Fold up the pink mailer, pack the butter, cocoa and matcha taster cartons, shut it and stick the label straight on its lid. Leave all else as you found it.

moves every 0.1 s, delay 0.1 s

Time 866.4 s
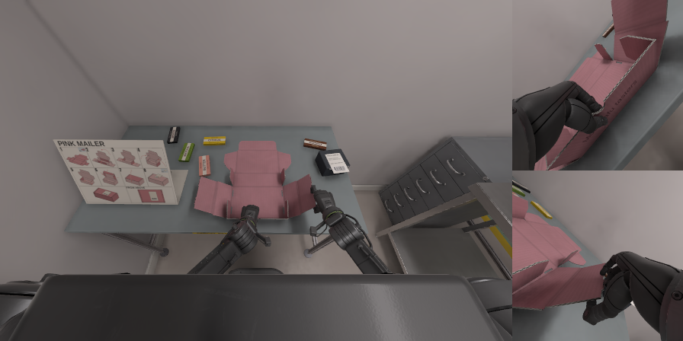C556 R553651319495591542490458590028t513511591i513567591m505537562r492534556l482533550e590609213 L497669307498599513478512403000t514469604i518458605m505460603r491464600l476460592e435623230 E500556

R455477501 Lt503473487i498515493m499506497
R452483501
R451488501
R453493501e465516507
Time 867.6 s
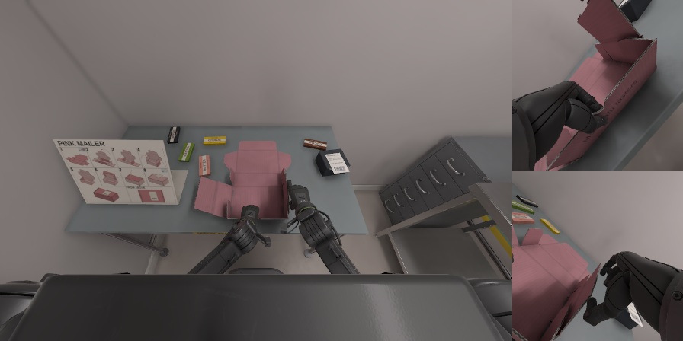C556 R533641318495591542490458590029t513511591i513567591m505537562r492534556l482533550e576616215 L497669307498599513478512403000t514469604i519458605m504460603r491464600l476460592e435623230 E500556

R524496489
R522494481t501500500
R520491476
R514492479
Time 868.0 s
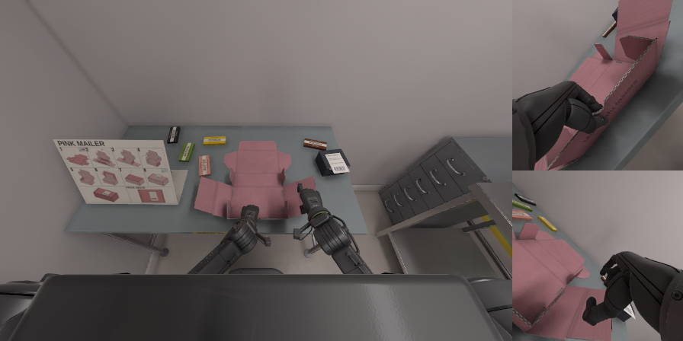C556 R540640314495591542490458590029t513511591i513567591m505537562r492534556l482533550e582612211 L497669307498599513478512403000t514469604i519458605m504460603r491464600l476460592e435623230 E500556

hold
hold
hold
hold
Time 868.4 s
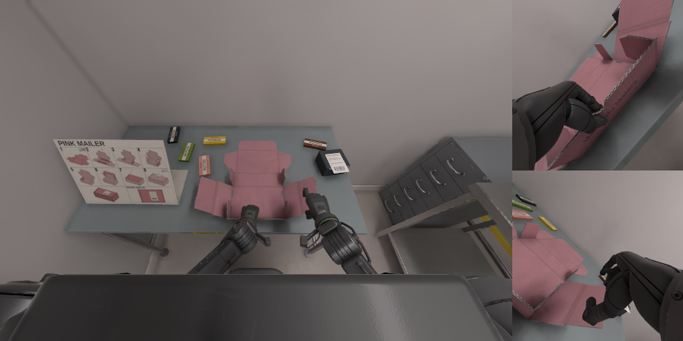C556 R543638310495591542490458590029t514511591i513567591m505537562r492534556l482533550e585608205 L497669307498599513478512403000t514469604i519458606m504460603r491464600l476460592e435623230 E500556

hold
hold
R500501501
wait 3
R499500505499497500500t500502500i500497500 L499502501t501479491i497512495m500504498r500501499
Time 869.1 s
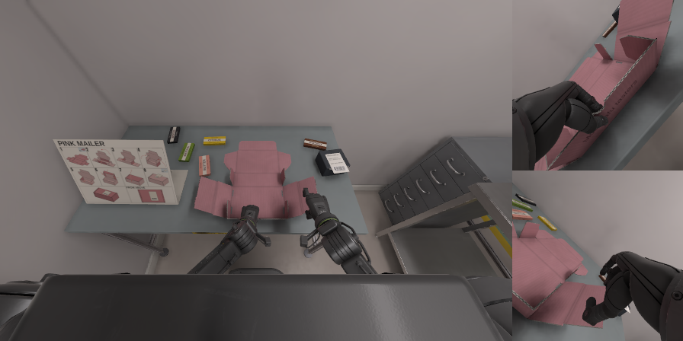C556 R543638310495591542490458590029t514511591i513567591m505537562r492534556l482533550e585608205 L497669307498599513478512403000t514469604i519458606m504460603r491464600l476460592e435623230 E500556

R499499509498493499500t500505500i500495500 L499501501t500493498i499504499m500501500r500501500
R499499515496489499500t500505500 L499500501t500501500i501500500m500499500r500499500
R499499518495486499500t500504500i500496500 L498497500500500500500t501501500i502499500r500499500l500498500
R499498520494484498500t500503500i500497500 L499490496504502500500t500501500i501497501m500498500r500498500l500497500
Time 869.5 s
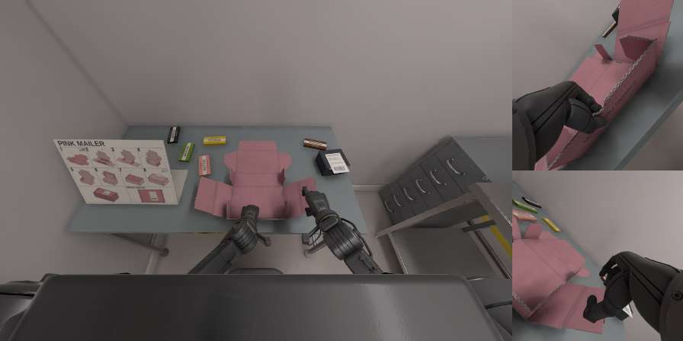C556 R542638312493591540484459590023t513514591i513563591m505537562r492534556l482533550e590608211 L497669307498599512478512403000t514471605i518457606m504460603r490463600l476460592e435623230 E500556

R499497520494483498500 L499481492508505500500t500501499i501496500m500497500r500497500l500497500
R499497520494482498500 L500469488512510501500t500505499i501491500m500493500r500493500l500494500
R498497520494482498500t500499500i500498500 L501462489514514500500t499510500i500488500m500488502r500484502l500484500
R499497520494482497500t500503499i501495499m500500498r500500498l501500499 L502465504507520500500t499514500i499485499m500484502r500481502l500482500
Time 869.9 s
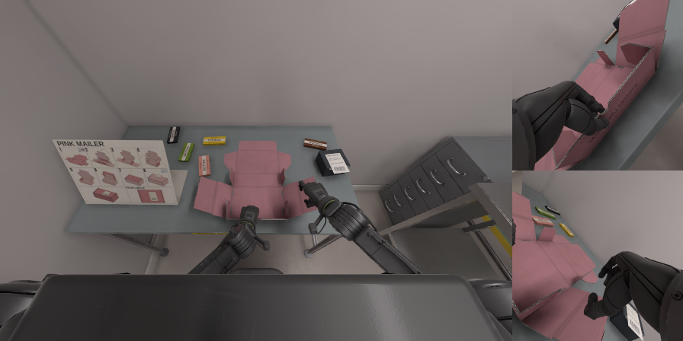C556 R542638318488594532466466588019t513517591i514561591m505537562r492534556l482533550e603602226 L497663305499598520473519405006t514473604i519453607m504456603r490460600l476456592e432622227 E500556

R498497521494482497500t500499500i500499500m500499500r500500499l501500500 L503474522498524499500t499516501i499485499m500483502r500481502l500479500e467494551
R498498522495483497500t501500500i500502500m500500501r500499500 L504485539489526500500t499517500i499482499m500483501r500482501l499480499
R498500523495483497500m500500501r500500501 L504495547485526502500t499518500i499481499m500481500r499480500l500484498
R498500523495483496500 L506507547484526504500t500512500i499486500m500484500r499483500l501490498
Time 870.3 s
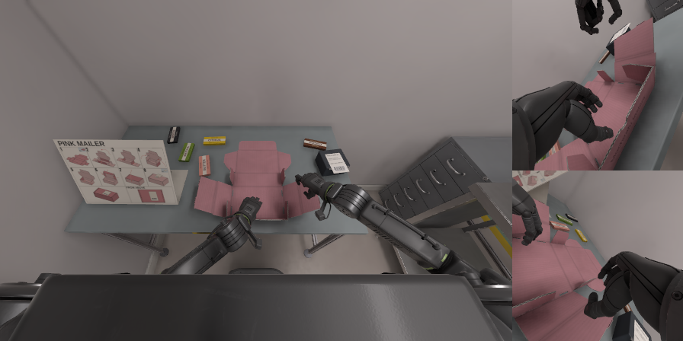C556 R541638326486596522446474580018t514517590i514559591m505536562r492533555l482533550e612593246 L499654312505598519448519417050t513494605i518430606m504433606r490433603l476428592e421619246 E500556

R498501523496482496500 L508518542485524505500t500505500
R497501522496482495500 L508529534488520505500l501496499
R496503523497483495500 L508538526491516505500
R494505524498483495500 L505545516495511504500
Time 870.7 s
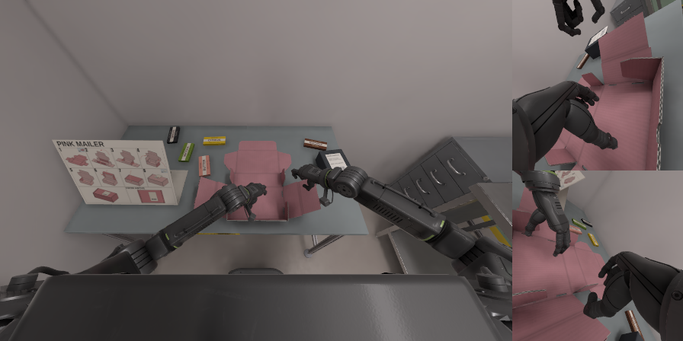C556 R541639333487598514430481568018t514518590i514561591m505537562r492534556l482533550e611589258 L502661324501600502427503431070t513502605i517420606m504420605r489420603l477420590e423614266 E500556

R492508526499483494500 L503545509
R491510528500483494500 L500533503
R490512529500483493500 L500518500
R489514529501483493500 L499506499
